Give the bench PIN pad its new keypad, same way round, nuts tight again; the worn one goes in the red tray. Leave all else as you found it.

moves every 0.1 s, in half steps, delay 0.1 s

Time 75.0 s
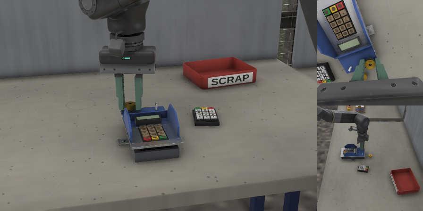C522 R484584457500600500400500505025e536481395

R502500498500408500500
R502500498500396500500
R502500498500392500500
R502500498500392500500
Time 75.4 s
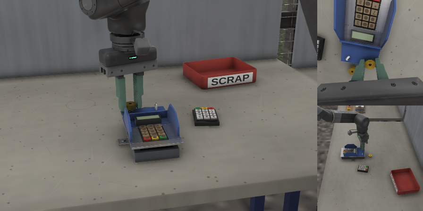C522 R484584457500600500417500444025e536481395

R502500498500392500500
R502500498500392500500
R500500498500392500500
R500500498500390500500
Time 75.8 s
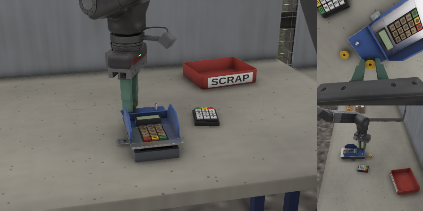C522 R484584457500600500484500401025e536481395

R500500498500390500500
R500500498500392500500
R500498498500392500500
R502498498500390500500
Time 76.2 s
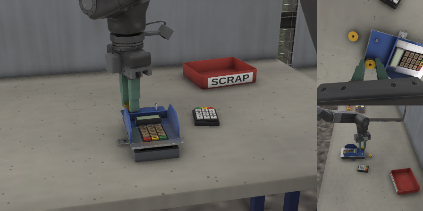C522 R484584458500600500561500421025e536481395

R502496498500390500500
R502494498500392500500
R500494498500392500500
R500494498500394500500
